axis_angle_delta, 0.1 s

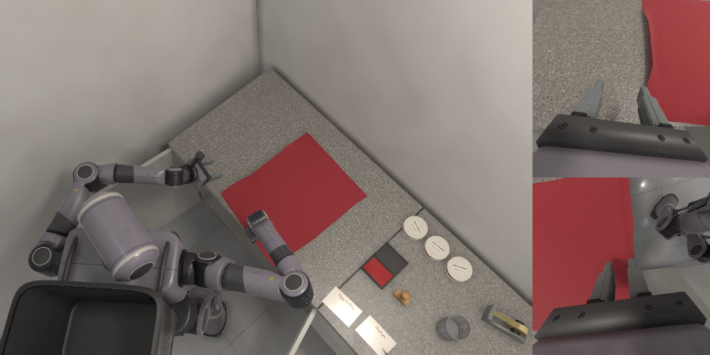R 233 -396 917, 6 1 -100, -67 74 -3, 24. L 472 -207 968, 49 -55 -68, -79 -60 -9, 56. Camera -214 -472 2509, 39 4 -92, 6 -100 -1

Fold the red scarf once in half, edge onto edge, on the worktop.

right position: 3.5 2.7 0.1; rotation: -0.41 0.78 -0.47 3.1; gripper: 2.5
left position: 0.0 0.0 0.0
